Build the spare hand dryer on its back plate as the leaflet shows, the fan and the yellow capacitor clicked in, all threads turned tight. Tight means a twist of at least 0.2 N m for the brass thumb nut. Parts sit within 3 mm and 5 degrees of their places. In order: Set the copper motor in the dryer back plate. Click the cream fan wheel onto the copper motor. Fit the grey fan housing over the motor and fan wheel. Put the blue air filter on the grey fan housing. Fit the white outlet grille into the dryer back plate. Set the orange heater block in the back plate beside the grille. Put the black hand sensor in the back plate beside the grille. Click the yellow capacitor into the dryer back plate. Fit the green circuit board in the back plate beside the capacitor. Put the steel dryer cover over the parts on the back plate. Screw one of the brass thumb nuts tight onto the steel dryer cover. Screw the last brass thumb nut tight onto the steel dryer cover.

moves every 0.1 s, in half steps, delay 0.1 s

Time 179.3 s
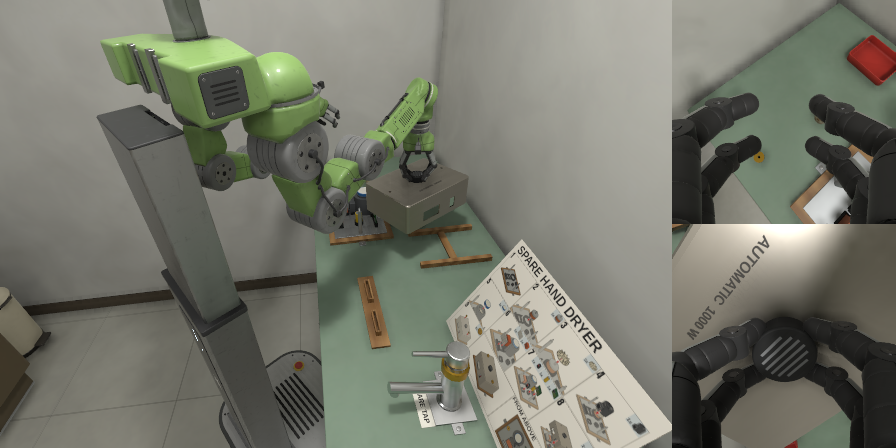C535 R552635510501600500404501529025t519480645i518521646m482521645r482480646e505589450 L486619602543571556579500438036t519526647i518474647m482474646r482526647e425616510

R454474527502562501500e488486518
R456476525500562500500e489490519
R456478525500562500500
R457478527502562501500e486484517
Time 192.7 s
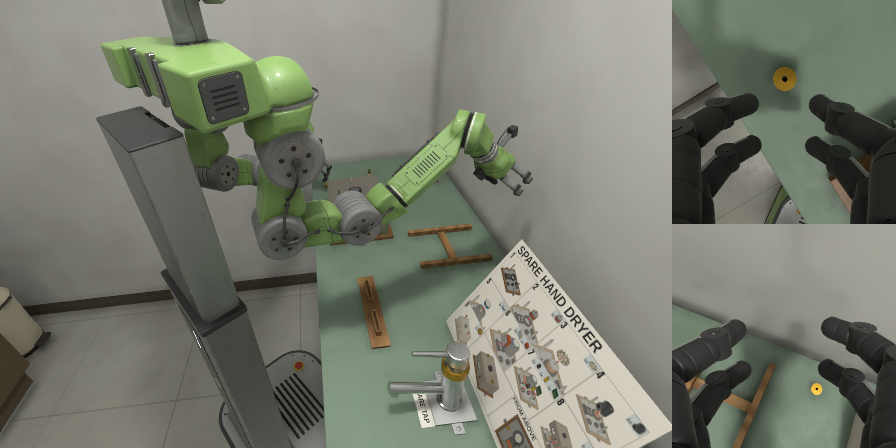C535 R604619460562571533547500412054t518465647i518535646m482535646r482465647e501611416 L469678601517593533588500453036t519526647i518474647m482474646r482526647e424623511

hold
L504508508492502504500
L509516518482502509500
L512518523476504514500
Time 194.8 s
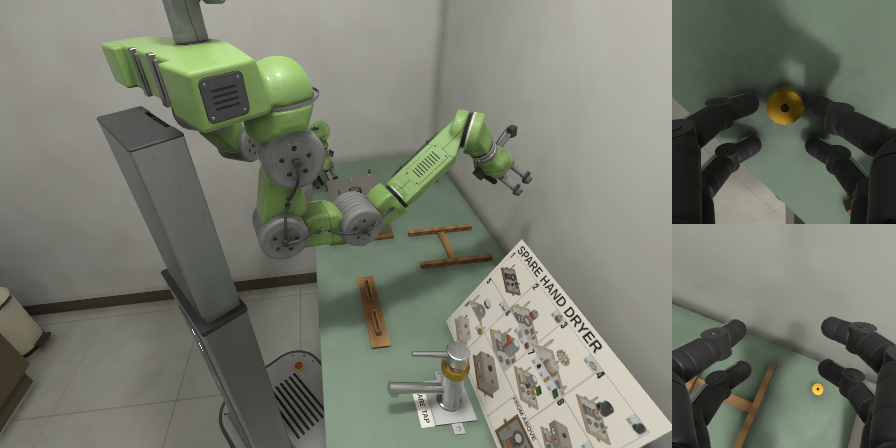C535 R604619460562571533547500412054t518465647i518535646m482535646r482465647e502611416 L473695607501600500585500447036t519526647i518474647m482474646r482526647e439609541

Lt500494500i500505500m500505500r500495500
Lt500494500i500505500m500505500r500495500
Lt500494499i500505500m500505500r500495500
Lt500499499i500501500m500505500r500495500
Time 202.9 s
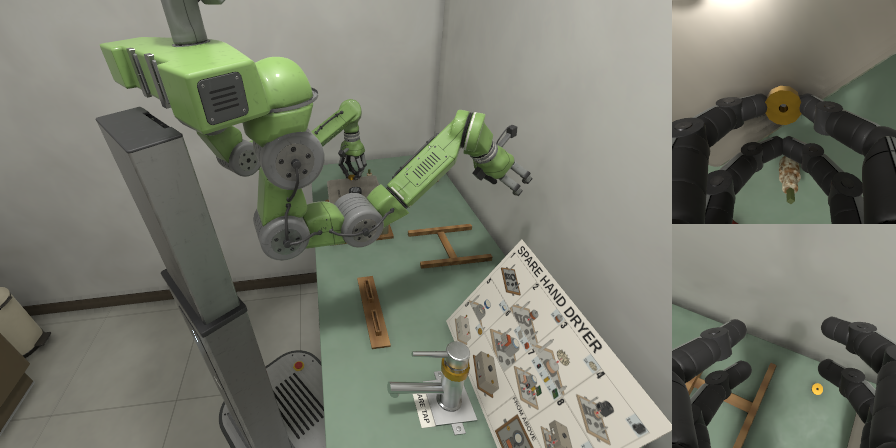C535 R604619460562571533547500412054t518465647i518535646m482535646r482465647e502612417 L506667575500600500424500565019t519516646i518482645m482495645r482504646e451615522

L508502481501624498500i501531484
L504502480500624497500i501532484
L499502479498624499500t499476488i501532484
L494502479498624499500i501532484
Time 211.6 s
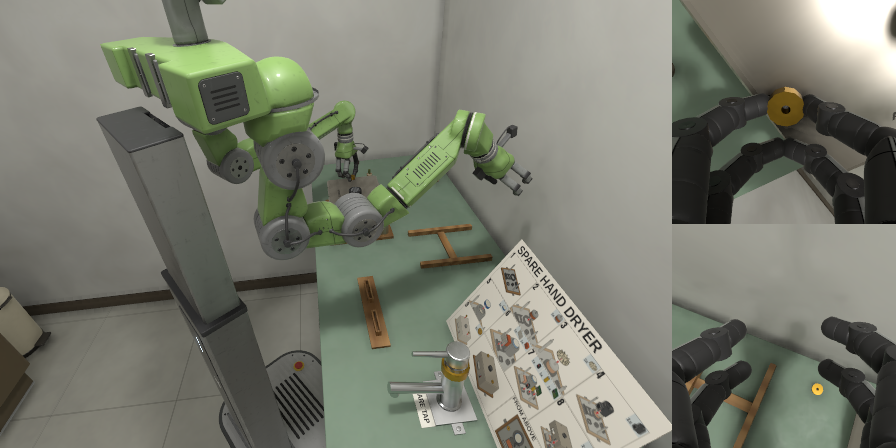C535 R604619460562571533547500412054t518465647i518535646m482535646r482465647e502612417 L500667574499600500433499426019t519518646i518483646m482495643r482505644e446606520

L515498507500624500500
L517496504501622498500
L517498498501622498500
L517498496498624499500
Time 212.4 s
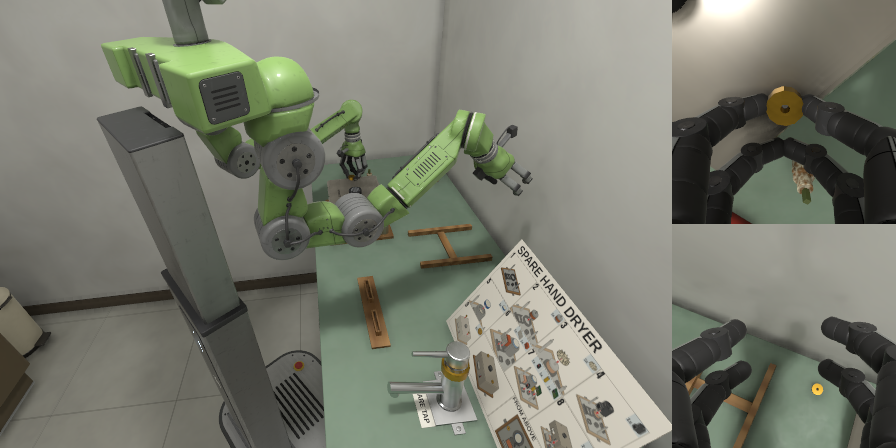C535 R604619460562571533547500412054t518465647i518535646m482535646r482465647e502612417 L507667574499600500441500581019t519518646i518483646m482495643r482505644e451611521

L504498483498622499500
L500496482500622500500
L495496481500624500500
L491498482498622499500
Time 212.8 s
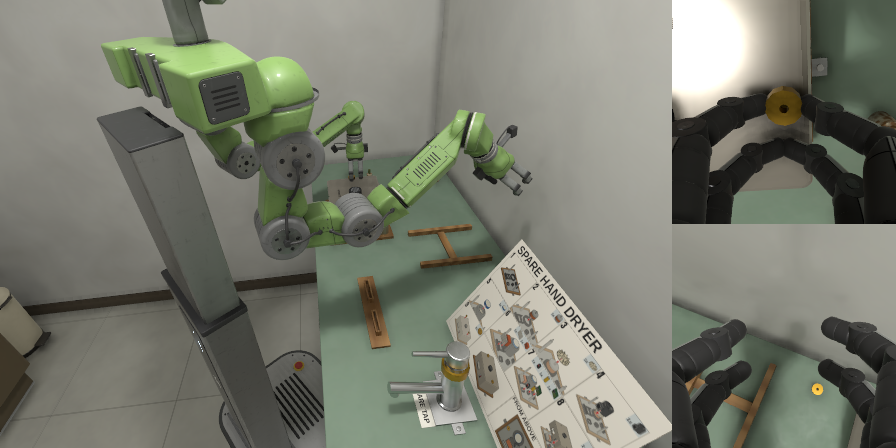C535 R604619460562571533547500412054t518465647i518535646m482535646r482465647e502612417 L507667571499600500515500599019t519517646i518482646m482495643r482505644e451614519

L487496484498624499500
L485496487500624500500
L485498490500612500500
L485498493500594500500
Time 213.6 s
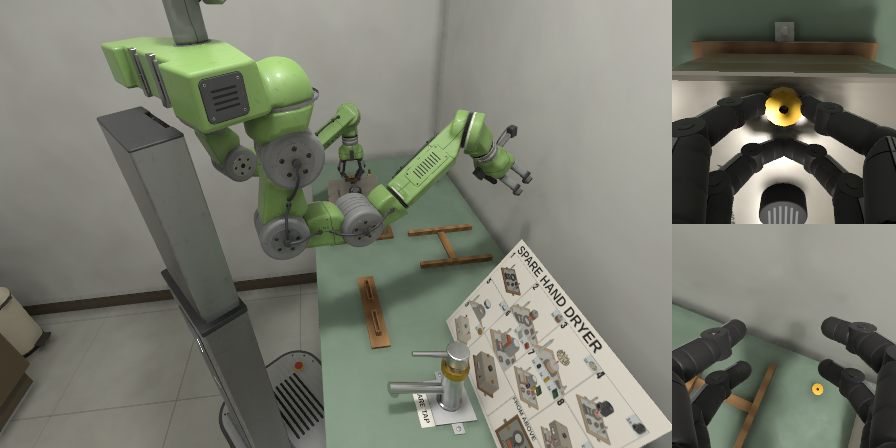C535 R604619460562571533547500412054t518465647i518535646m482535646r482465647e502612417 L503667567499600500600501505019t519517646i518482646m482495643r482505644e447620516

Lt500479489i500533483m500526484r500474484
Lt500489496i500517494m500513494r500487494
Lt500501500i500500501m500501500r500499500
L498496499500498500500i500499500m500499500r500501500
L498498499t500502499i500499499m500499499r500501499
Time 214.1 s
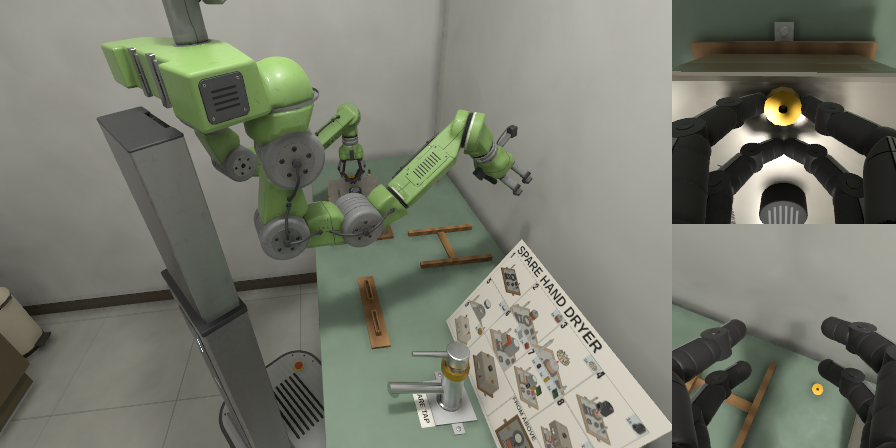C535 R604619460562571533547500412054t518465647i518535646m482535646r482465647e502612417 L503667567499600500600501506023t519518646i518480647m482494644r482507645e447620516

L498500499500494500500t500502500i500499499m500499499r500501499
L500500497500488500500t500503500i500498499m500498499r500502499
L501498498500474500500t500507501i500494500m500486502r500513502
L504496501500458500500t500505500m500485502r500515502
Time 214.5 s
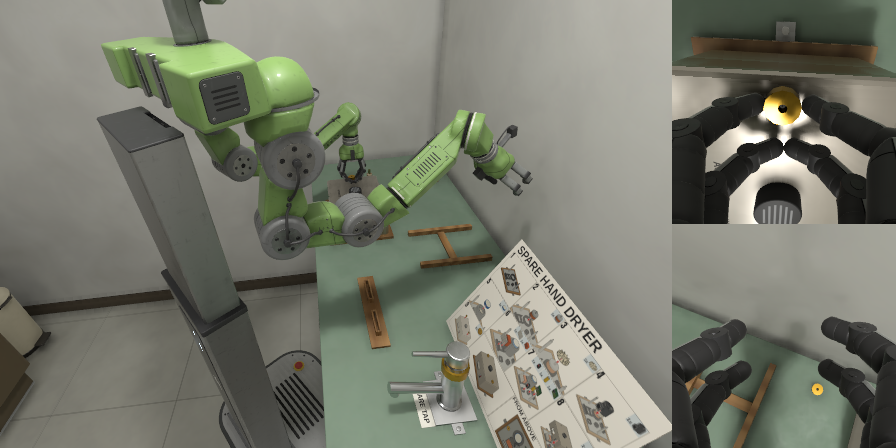C535 R604619460562571533547500412054t518465647i518535646m482535646r482465647e502612417 L504667567499600500599501516030t519522646i518477646m482489644r482511644e448620516

L507494504500438500500t500502500i500497500m500487502r500513502
L509494505500418500500i500501500m500493501
L511496506501402498500t500500501i500501500m500496501
L510496510501388498500i500501500r500502501
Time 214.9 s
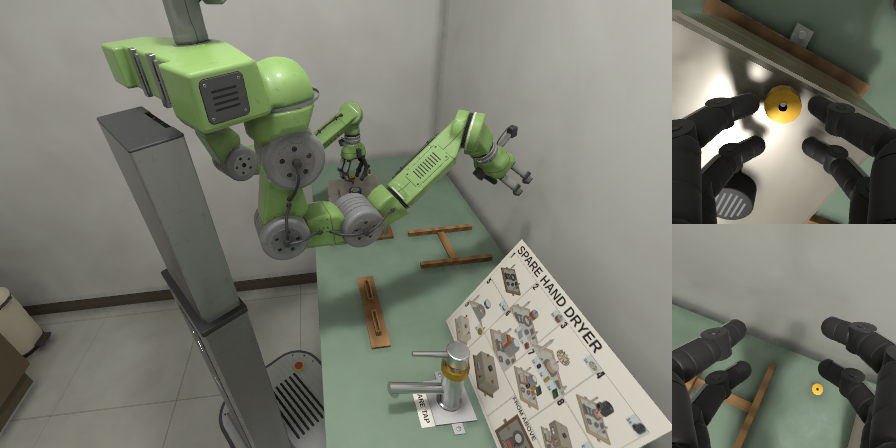C535 R604619460562571533547500412054t518465647i518535646m482535646r482465647e502612417 L506666568500600500575501566034t519525646i518475646m482477646r482524646e449616517

L507498514500380500500
L504498517500378500500r500501500
L500498518502376501500
L496498517502378501500
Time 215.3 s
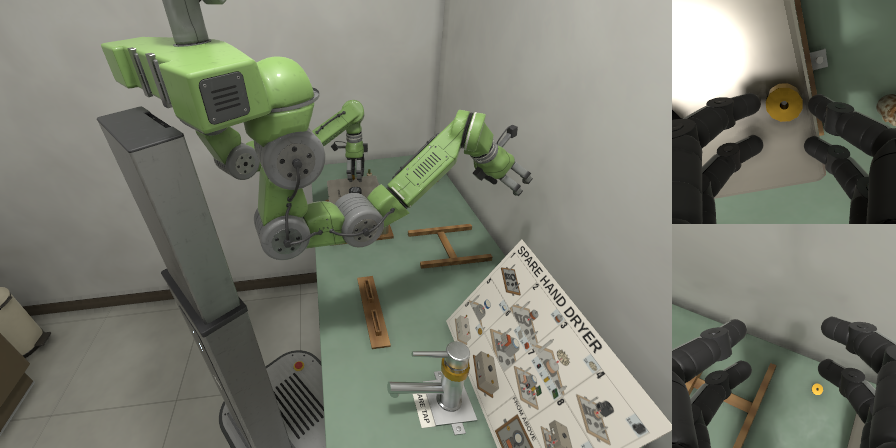C535 R604619460562571533547500412054t518465647i518535646m482535646r482465647e502612417 L507666571499600500497500600035t519525647i518475646m482476646r482525647e451611520

L493498518500378500500
L489500514501376498500e500488510
L484498513501376498500e495490506
L482498509500378500500
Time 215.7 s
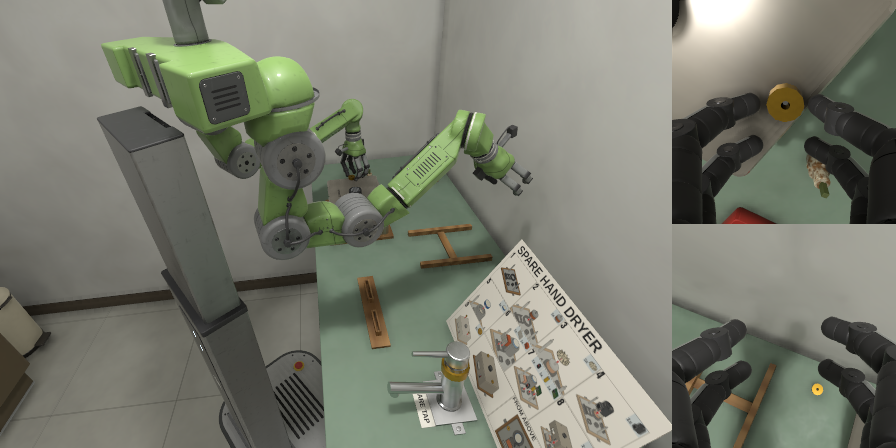C535 R604619460562571533547500412054t518465647i518535646m482535646r482465647e502612417 L506666575500600500421500561034t519525647i518475646m482476646r482525646e450608521

L481498505500378500500
L479500501502378501500
L480498499502378501500
L479498493500378500500
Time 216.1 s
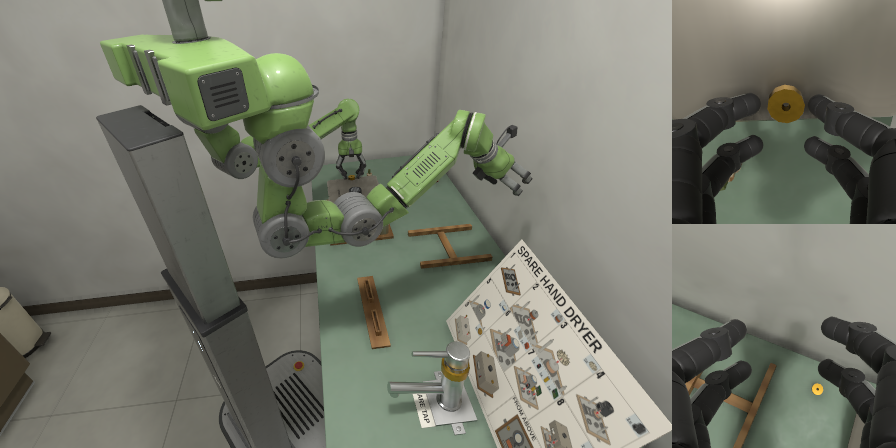C535 R604619460562571533547500412054t518465647i518535646m482535646r482465647e502612416 L503666576499600500401499488034t519525647i518475646m482476646r482525646e448605521

L481498489500378500500
L483498486500378500500e489496491
L487498484500376500500e490508490
L491500482500376500500
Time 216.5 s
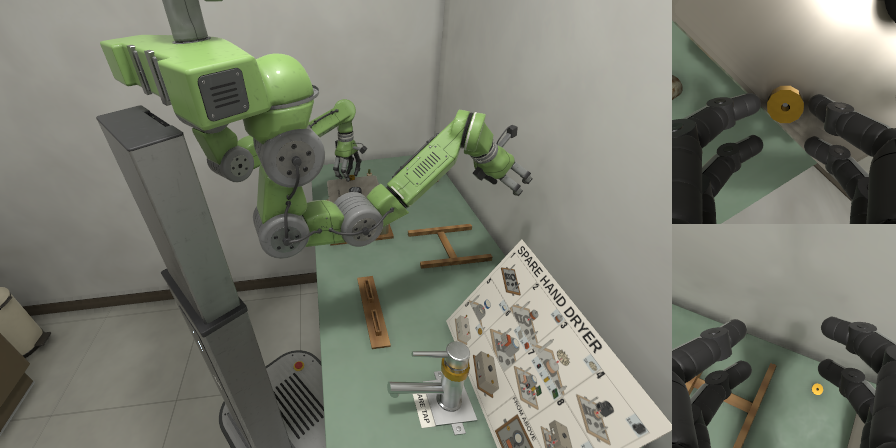C535 R604619460562571533547500412054t518465647i518535646m482535646r482465647e502612416 L499666573500600500447500415034t519525647i518475646m482476646r482525646e445603519

L495500481500378500500e496504489
L499500479500378500500e499500489
L504502480502378501500e500504490
Re502500501 L508500484502380501500e505496494
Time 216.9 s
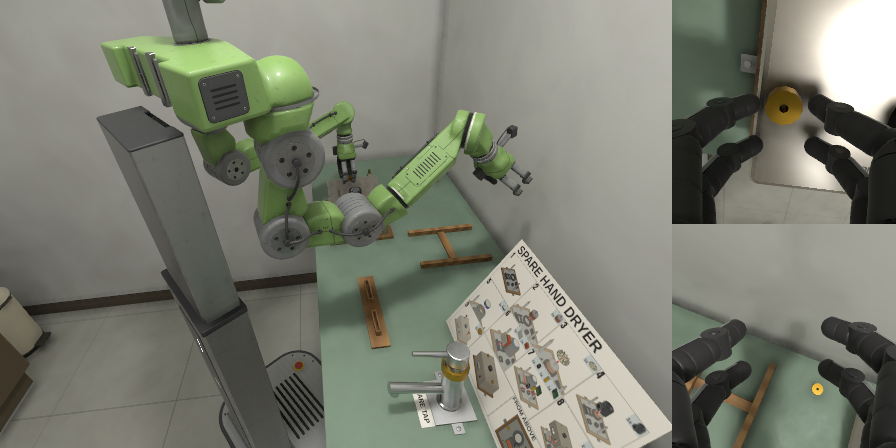C535 R604619460562571533547500412054t518465647i518535646m482535646r482465647e502612417 L499666569500600500543500409034t519525647i518475646m482476646r482525646e444604515

Re502504501 L503504487500412500500e504498498
L502498494500458500500
hold
hold
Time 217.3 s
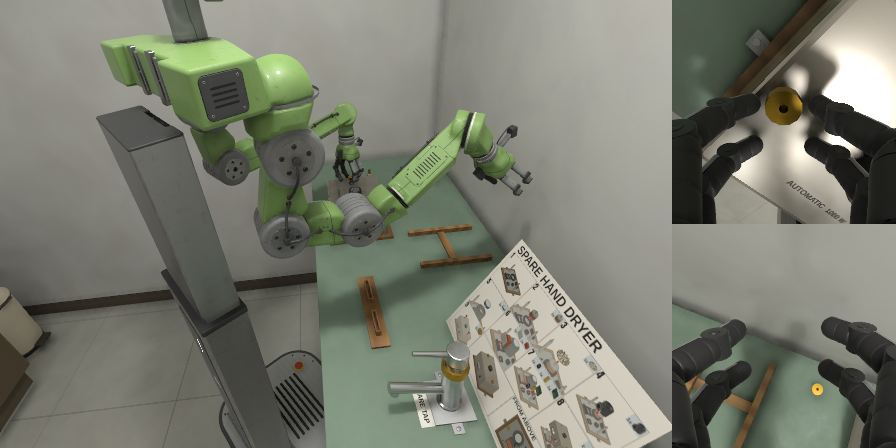C535 R604619460562571533547500412054t518465647i518535646m482535646r482465647e502612417 L500667568499600500575500433034t519525647i518475646m482476646r482525646e444603515

Lt500499500
Lt500495500i500505500m500505500r500495500
L496496499500502497500t500495500
Lt500495500i500505500m500505500r500495500
Lt500495500i500505500m500505500r500495500
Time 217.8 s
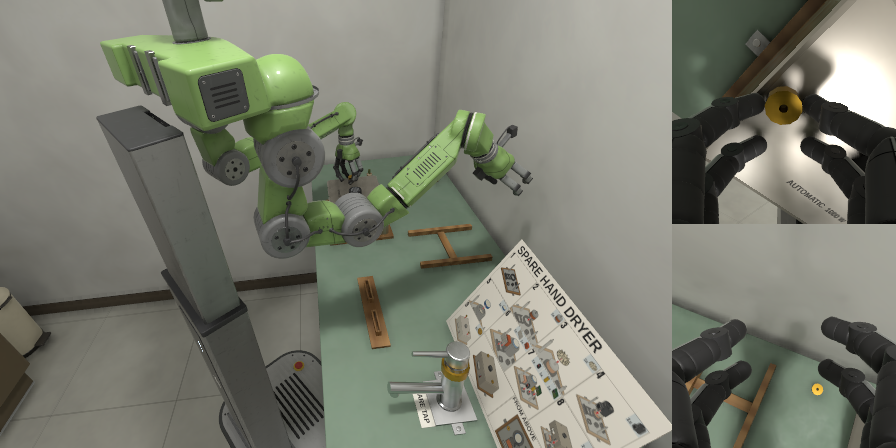C535 R604619460562571533547500412054t518465647i518535646m482535646r482465647e502612417 L500667568500600500574500433026t519520647i518479646m482480646r482521646e444603515

Lt500494500i500505500m500505500r500495500
Lt500500499i500499500m500505500r500495500
L497500497500502500500m500505500r500495500
Lt500500499i500500499m500505500r500495500
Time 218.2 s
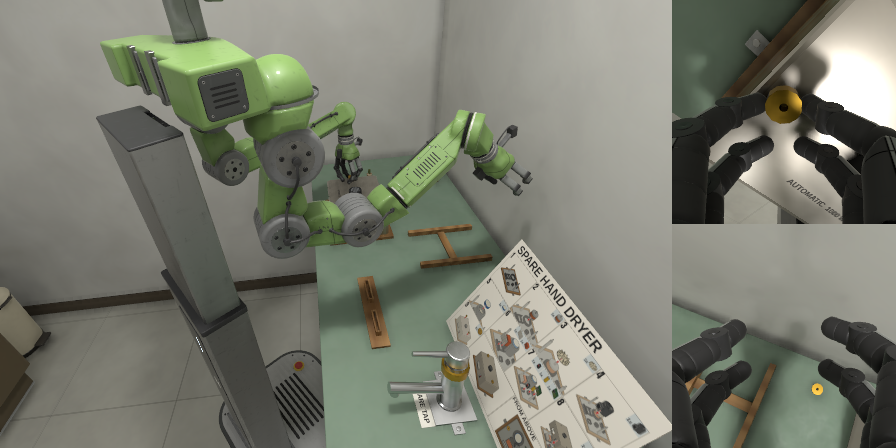C535 R604619460562571533547500412054t518465647i518535646m482535646r482465647e502612417 L500666568500600500574499433024t519519647i518479647m482485647r482515646e443603515

L497498500500504500500m500504500r500495500
L497498500500508500500t500491497i500514495m500511495r500489495
L496498502501518498500t500482493i500527489m500522488r500478488
L495498503501530498500t500475488i500535482m500529481r500472481
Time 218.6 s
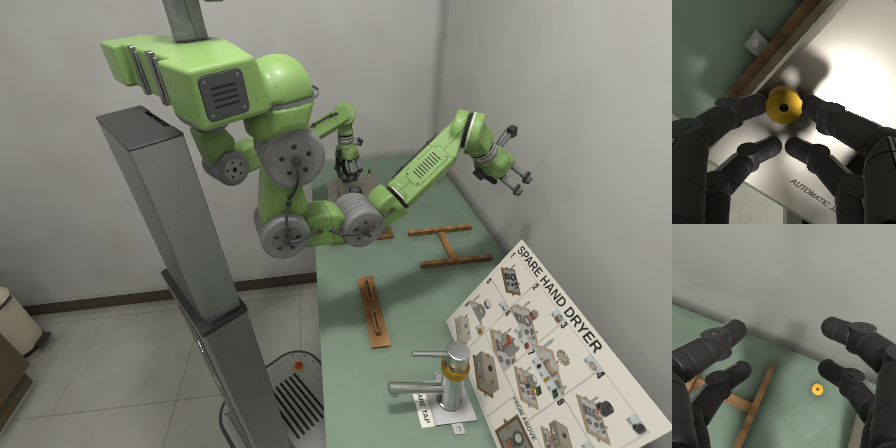C535 R604619460562571533547500412054t518465647i518535646m482535646r482465647e502612417 L500667568500600500569499427020t519518646i518482646m482494644r482506643e443604514

L493498505500550500500i500533483m500525484r500476484
L492498509500570500500t500475488i500533483m500525485r500475485
L493498512500594500500
L494498516501612498500
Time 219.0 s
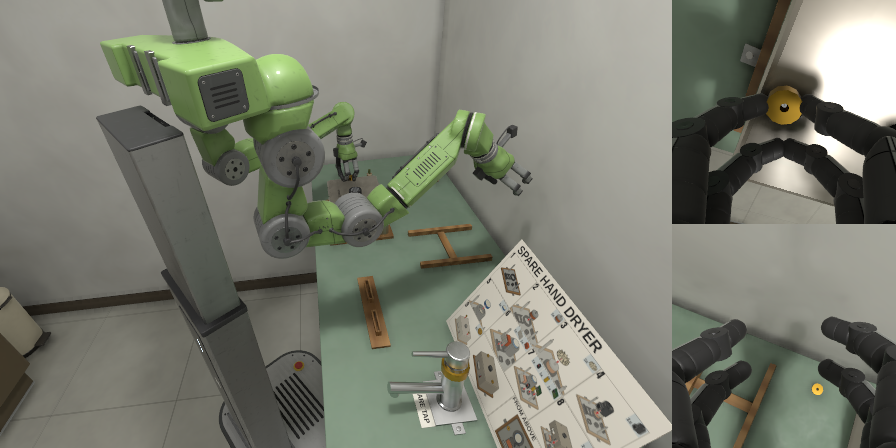C535 R604619460562571533547500412054t518465647i518535646m482535646r482465647e502612417 L499667569500600499536499407019t519517646i518482646m482495643r482505643e443605515

L499498517501620498500
Re502498501 L503498518503622500500e513520516
L507498516502624501500
L510496513500624500500
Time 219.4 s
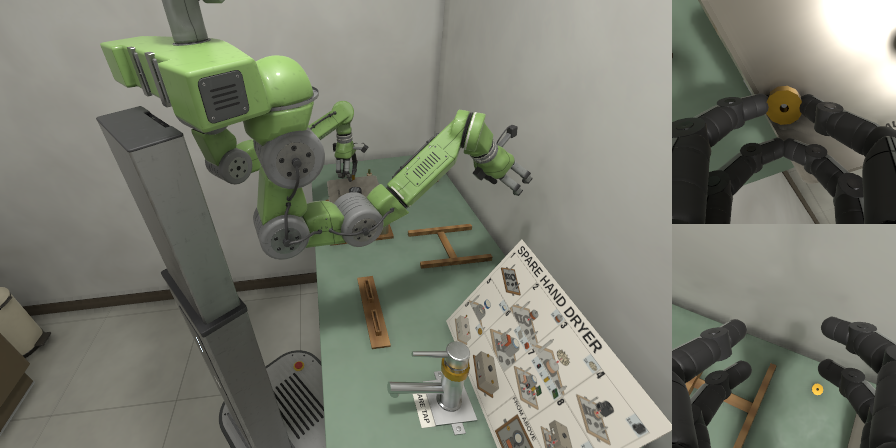C535 R604619460562571533547500412054t518465647i518535646m482535646r482465647e502612417 L499667574500600500443500418019t519517646i518482646m482495643r482505643e445609518

L514498511500624500500
L516498508501622498500
L517498501501622498500
L517498498501622498500
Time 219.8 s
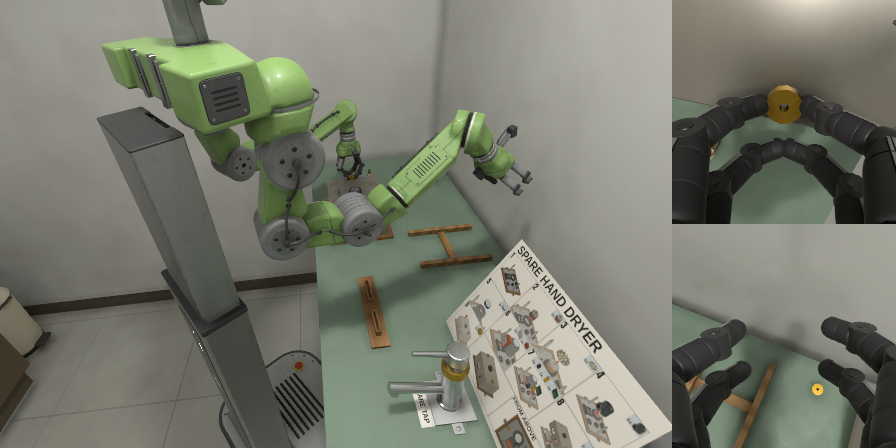C535 R604619460562571533547500412054t518465647i518535646m482535646r482465647e502612417 L502667576500600500402500482019t519517646i518482646m482495643r482505643e447610520

L518498494500622500500
L516498490500622500500
L514498486500624500500
L511498483501624498500
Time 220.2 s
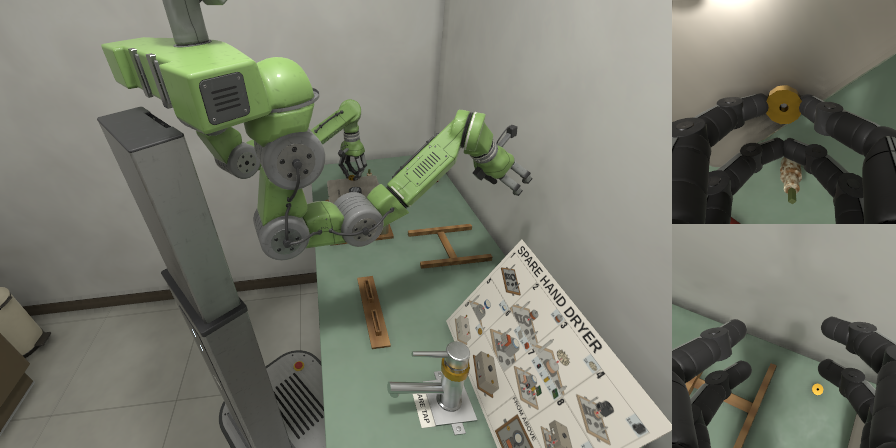C535 R604619461562571533547500412054t518465647i518535646m482535646r482465647e502612417 L506667575500600500424500565019t519517646i518482646m482495643r482505643e450612521

L508498481501622498500
L502498478500622500500
L499498479500622500500
L494498479500622500500
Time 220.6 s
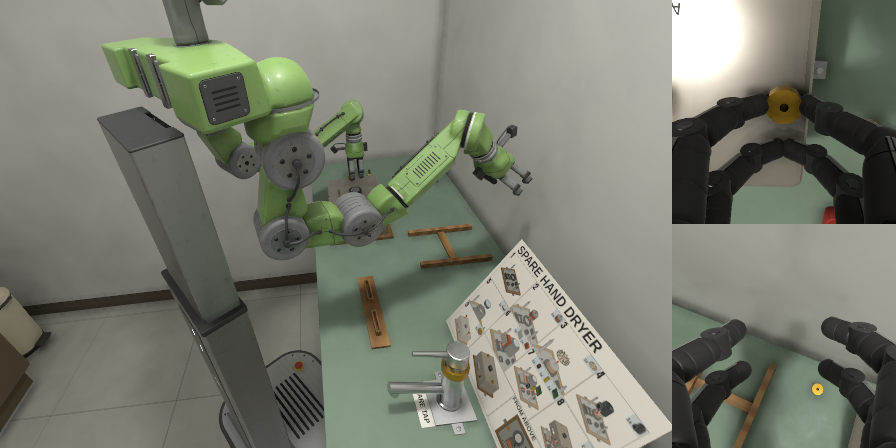C535 R604619460562571533547500412054t518465647i518535646m482535646r482465647e502612417 L507667571500600500515500599019t519517646i518482646m482495643r482505643e450616519

L490498481500622500500
L486498483500622500500
L483498486500624500500
L482498490500618500500
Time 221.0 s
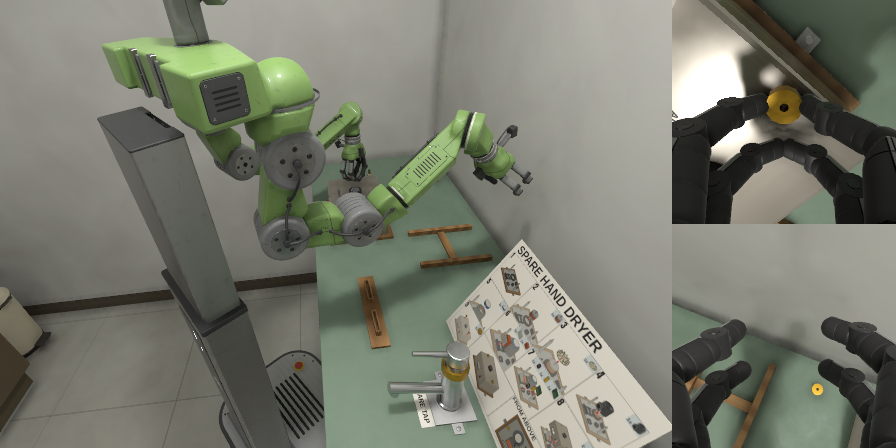C535 R604619460562571533547500412054t518465647i518535646m482535646r482465647e502612417 L505667567500600500586500551019t519517646i518482646m482495643r482505643e448620517

L485498493500590500500
L488498495500558500500
L494498498500528500500
hold
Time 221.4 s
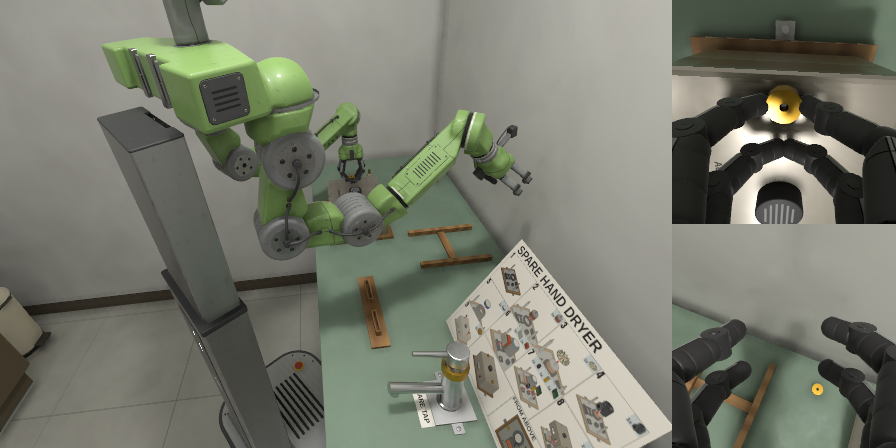C535 R604619460562571533547500412054t518465647i518535646m482535646r482465647e502612417 L503667567500600499600500506019t519517646i518482646m482495643r482505643e447622516

hold
Lt500482492i500527488m500519489r500481489
Lt500494498i500510497m500507497r500493497
L498498499500498500500t500501500i500499500m500499500r500501500
L498498499500496500500t500501500i500499500m500499500r500501500
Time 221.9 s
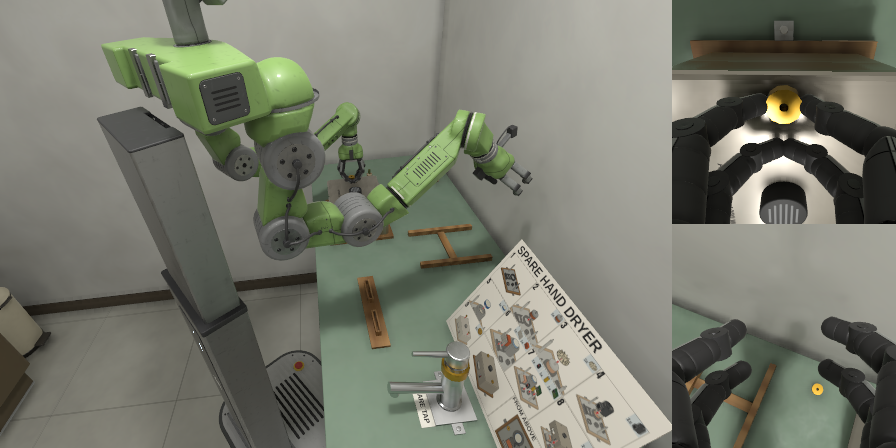C535 R604619460562571533547500412054t518465647i518535646m482535646r482465647e502612417 L503667567500600500600500506021t519518646i518481646m482494644r482506643e447622516

L498498499501492498500t500501500i500499500m500499500r500501500
L500498500501484498500t500502500i500498500m500498500r500502500
L503496500500468500500t500505500i500495500m500493501r500507501
L506496499500450500500t500507500i500493500m500486502r500514502
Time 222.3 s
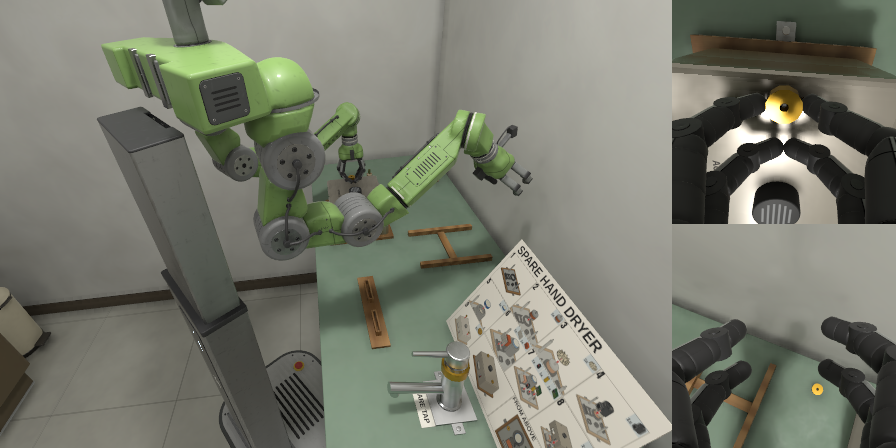C535 R604619460562571533547500412054t518465647i518535646m482535646r482465647e502612417 L504667567501600500599499515026t519520646i518479646m482492644r482508644e447622516

L509496502500430500500t500504500i500496500m500486502r500514502
L509496505500412500500t500501500i500499500m500490501
L511494509500396500500i500501500m500494501r500505501
L510496513500384500500r500503501
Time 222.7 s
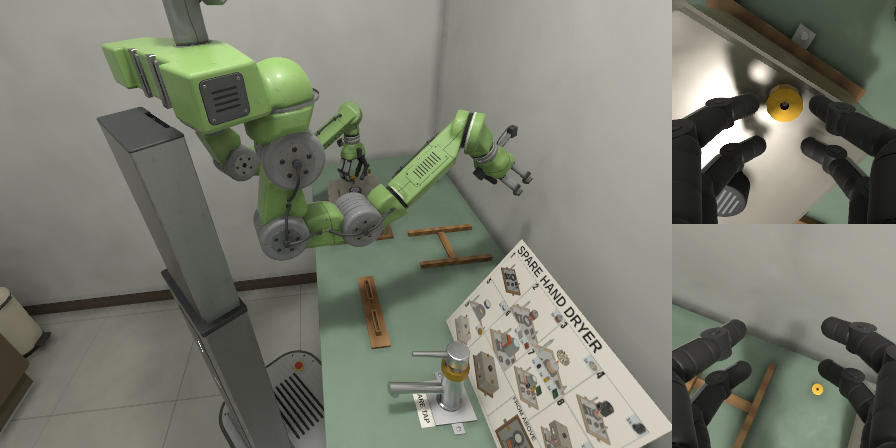C535 R604619460562571533547500412054t518465647i518535646m482535646r482465647e502612417 L506666568500600500576500564036t519525647i518474646m482477646r482522646e448619517

L507498516500378500500
L502500517500378500500
L499498517500378500500
L494498516500378497500
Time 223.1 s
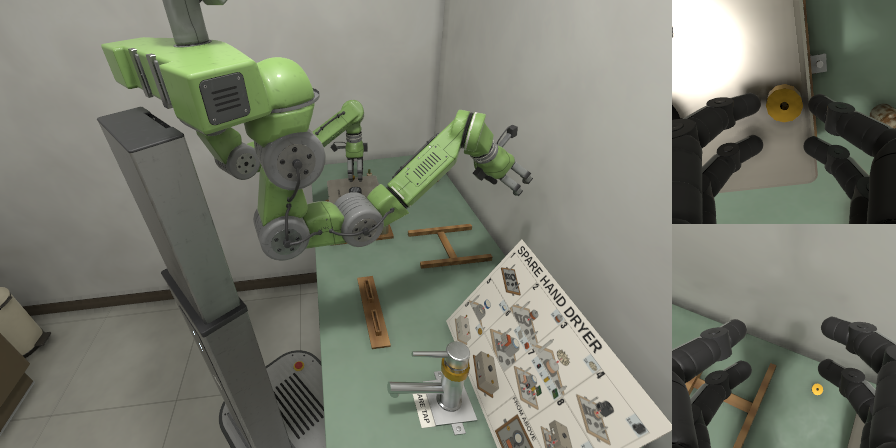C535 R604619460562571533547500412054t518465647i518535646m482535646r482465647e502612417 L507666572500600500488500599035t519525647i518475646m482476647r482524647e451613520

L490498515501378498500
L486498514500376500500
L484498513500378500500
L482498509498378499500
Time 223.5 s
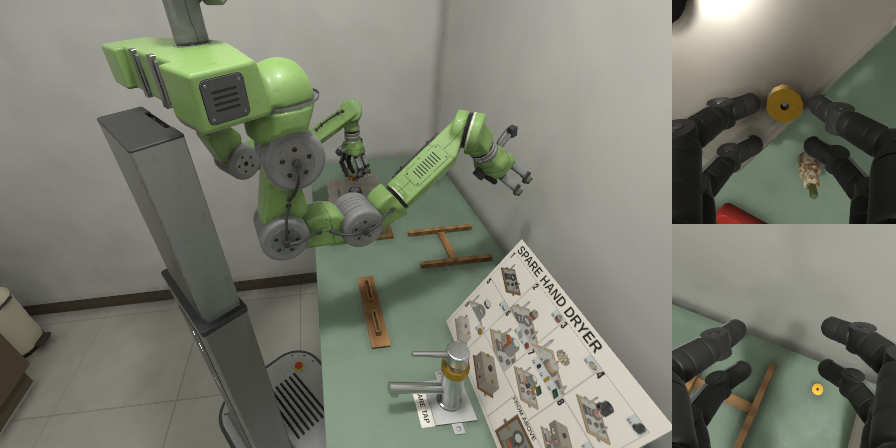C535 R604619460562571533547500412054t518465647i518535646m482535646r482465647e502612417 L506666575500600500422500562035t519525647i518475646m482476647r482525647e450610521

L481498505498378499500
L479498501500378500500
L478500495500378500500
L479500491500376500500
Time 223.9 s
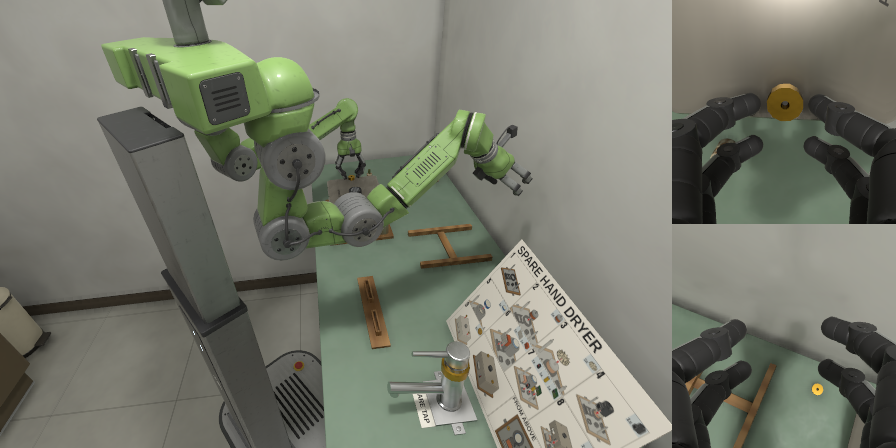C535 R604619460562571533547500412054t518465647i518535646m482535646r482465647e502612417 L501666575501600500405501468035t519525647i518475646m482476647r482525647e447606520

L482498488500378500500
L487498484500378500500
L491500482498378499500
L493500481498378499500
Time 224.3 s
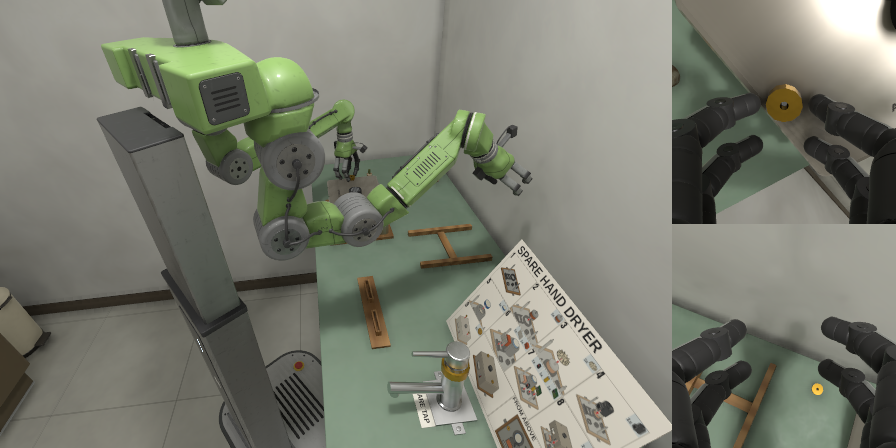C535 R604619460562571533547500412054t518465647i518535646m482535646r482465647e502612417 L499666573500600500455501411035t519525647i518475646m482475647r482525647e444603518

L495500481500378500500
L501500480499376502500
L505502481497378500500
L507502485498390499500
